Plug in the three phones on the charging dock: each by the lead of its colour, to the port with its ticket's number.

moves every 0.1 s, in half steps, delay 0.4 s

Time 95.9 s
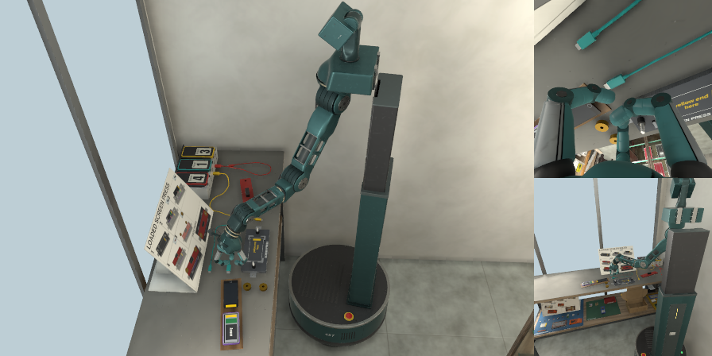C544 R446905550500600495588503547018t500479637i493496613m481511636e510846606

R499522503i496498495
R500512500i496498495
R500504500i496498495
hold
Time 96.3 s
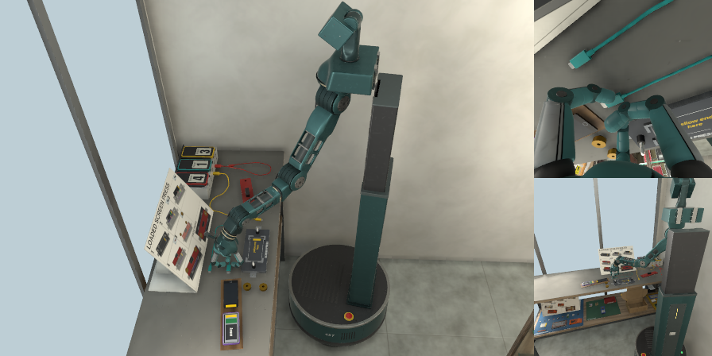C544 R442911552500600495588502547022t500479637i488493608m481511636e507845606

hold
hold
R500504500500498500500t500505500i510506523m502499500
Rt500507500i522513537m504498500
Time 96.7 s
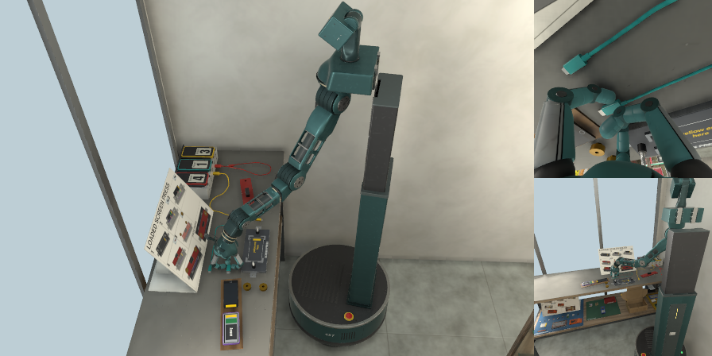C544 R442915553499600495588503547025t500479636i483490601m481511636e507845606

R502504499
Rt500506501m504498501
R504504498t500502499i505503507m502499499
Rt500506495i499499502m507496494
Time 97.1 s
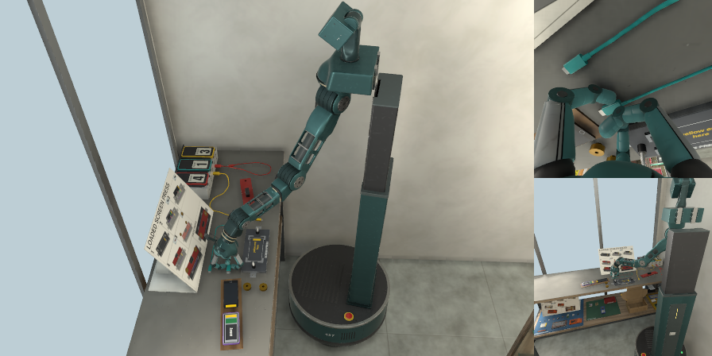C544 R442915552499600495588503548022t500482636i484491610m482511636e507845606

R504508498t500509492i494496497m513493489
Rt500511492i493496497m514492489
R504504498t500511493i495497500m514492490
Ri498499502
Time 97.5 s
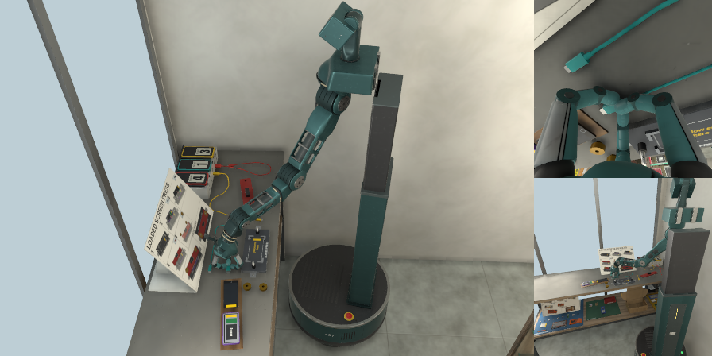C544 R442915552499600495588503548009t500485637i497498629m483510637e507845606

Ri498499500
hold
hold
hold
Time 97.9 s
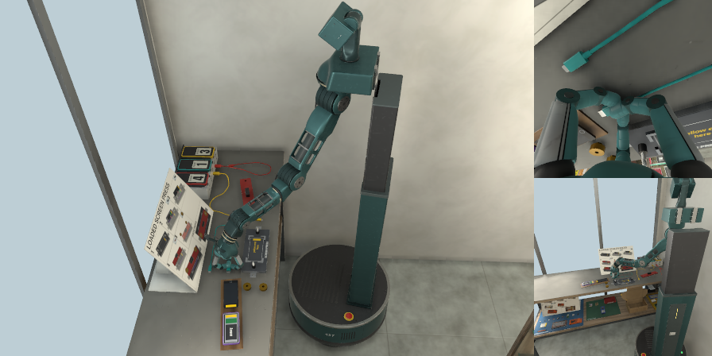C544 R442915552499600495588503548012t500487635i490494626m485509635e507845605

R503494501
R503482501
R499466498
R499460498
R500472500
R500488500
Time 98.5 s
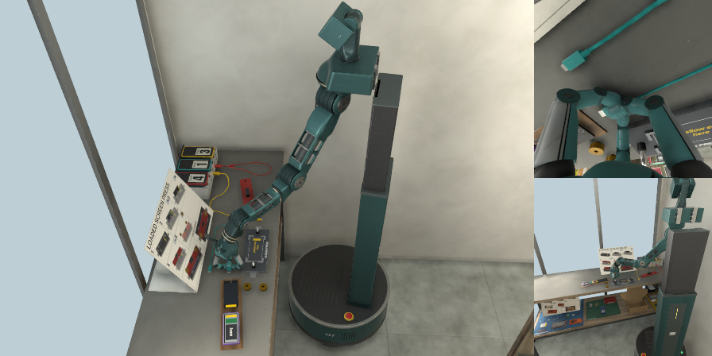C544 R443914552500600495588503548012t500487635i489493626m485509635e507845606

R500498500
hold
R500498500t500512492i498499498m516491489
R499490507500504500500t500515489i494497494m520488484
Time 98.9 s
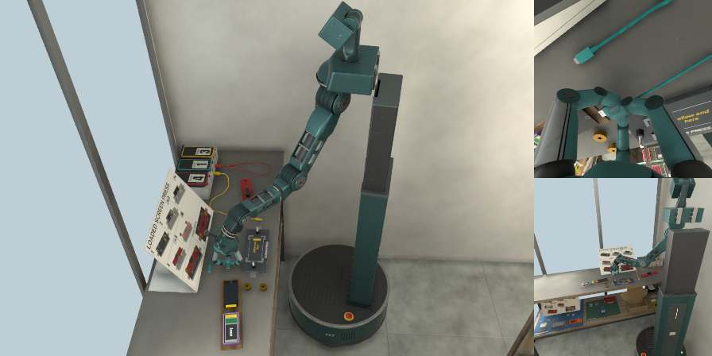C544 R443908552499600495588503548012t500487635i489493626m485509635e508846606

R497482514500508500500t500516489i494496493m521488483
R496468528500512500500t500516488m521488482
R498456542500518500500i498499498
R500448558500526500500i500500501
R502444573500532500500t500515489
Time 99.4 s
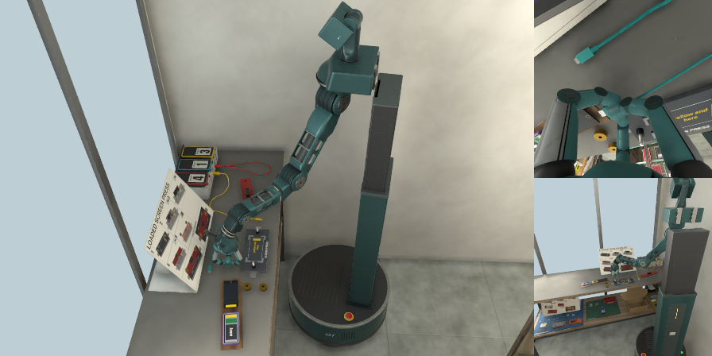C544 R442907552499600495588503547013t500488635i487493624m485509635e508846607

R504448585500538500500
R507454592500542500500
R510466598500544500500
R510476599500546500500
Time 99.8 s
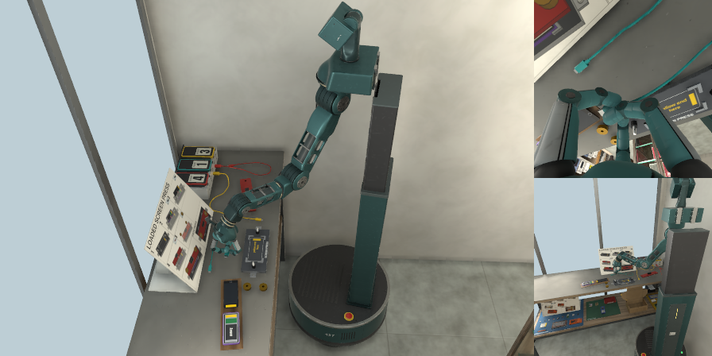C544 R442898561498600495594503535016t500488635i483490620m485509635e511849611

R509486602502548499500
R506492605502548499500
R504502604500548500500
R503510602500548500500
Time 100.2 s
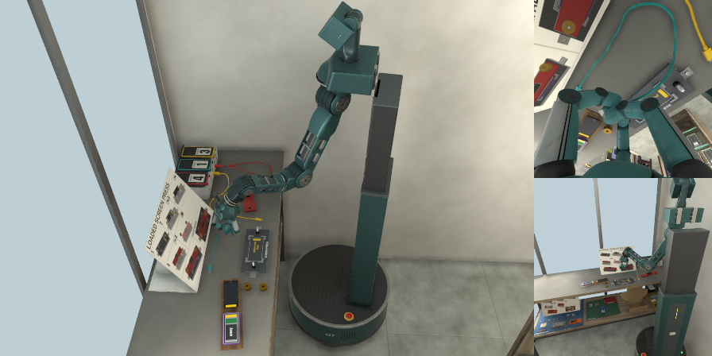C544 R443888580496600494600504505016t500488635i483490620m485509635e515854619

R497518598500546500500
R494526595501544502500
R489532591501542502500
R483534585501540502500
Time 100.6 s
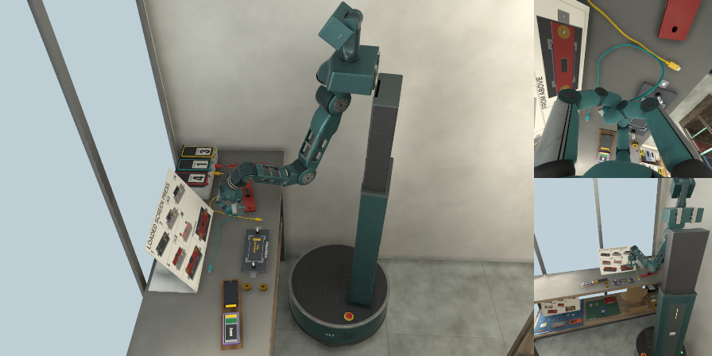C544 R445887602494600495595504470016t500488635i483490620m485509635e519857626

R477536576500536500500
R471540572501532502500
R466542566503528501500
R466540559503526501500
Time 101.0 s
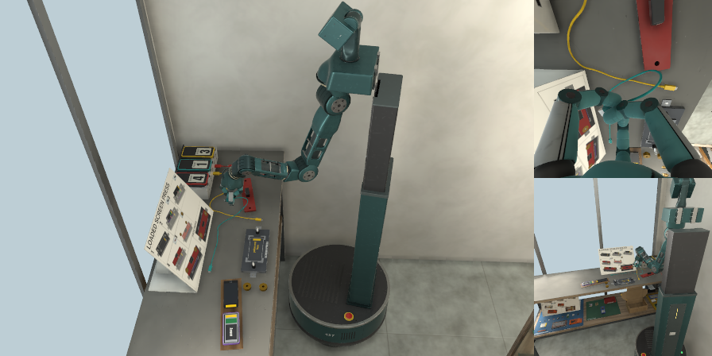C544 R444892623492600497580505440016t500488635i483490620m485509635e521859632

R466540555501524502500
R465538553501522502500
R468530543500518500500
R472524533500514500500
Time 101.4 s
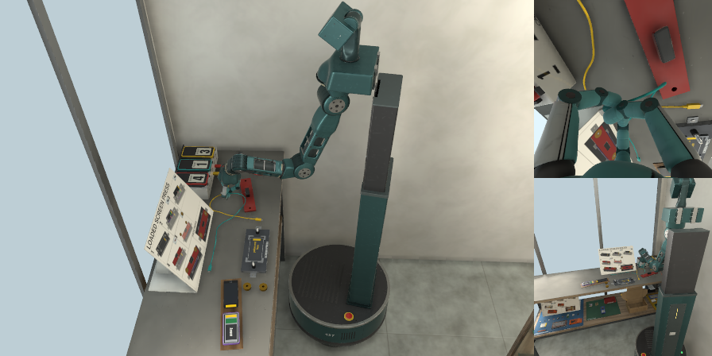C544 R438900639491600499563505422016t500488635i483490620m485509635e517858636

R481516523501510502500
R489510515501506502500
hold
R498500501
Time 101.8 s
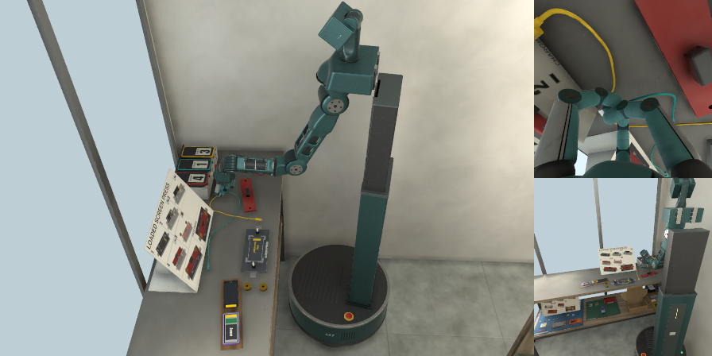C544 R430908650491600500549505413016t500488635i483490620m485509635e510855638

hold
hold
hold
hold
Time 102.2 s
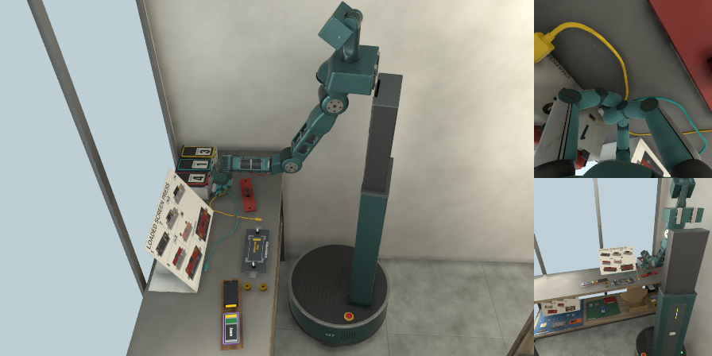C544 R427911654490600501545505411016t500489635i483490620m485509635e507853639

R494500500500498500500m522488482
R487500501499496498500
R481498501499496498500
R481498501501496497500m522489482
R483498500m522489482
R487500501501498502500m522489482
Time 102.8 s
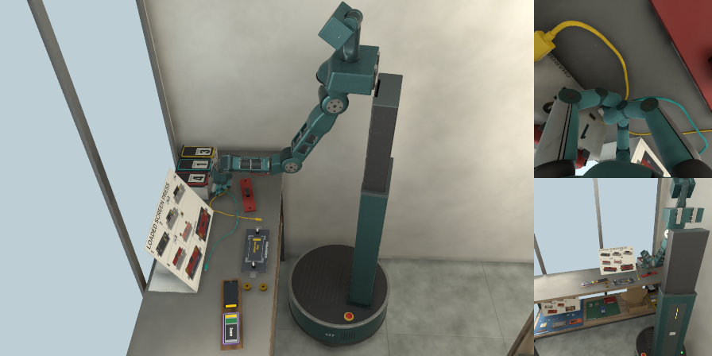C544 R427911654490600501546505411016t500489635i483490620m485509635e506853639

R489498500500500511500m523489481
R487496501500500517500m523489481
R485494500499500520500m523489481
R481492501499500520500m523489481
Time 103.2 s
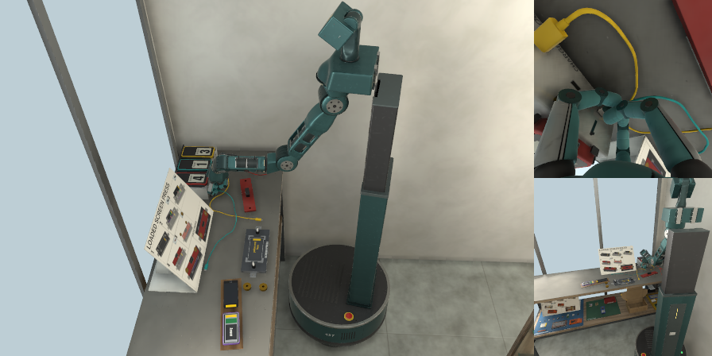C544 R423911654492600501548505412016t500489635i483490620m485509635e502850639

R479490502500500515500m523489481
R475488502502500510500m523489482
R473486502501500508500m523489482
R468486502499500509500m523489482
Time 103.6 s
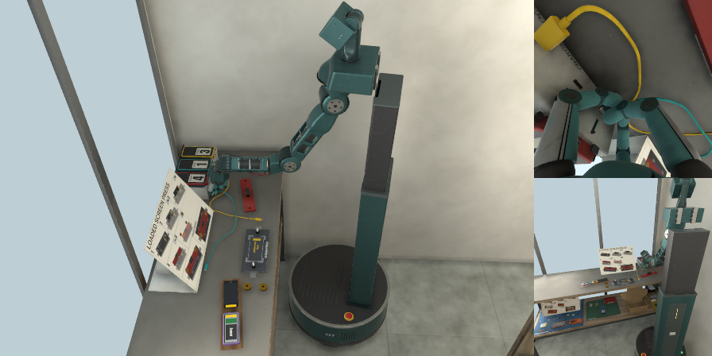C544 R423911654485599501548508412016t500489635i483490620m485509635e506852639

R471488503
R470486501
R468486502
R468486502500498506500
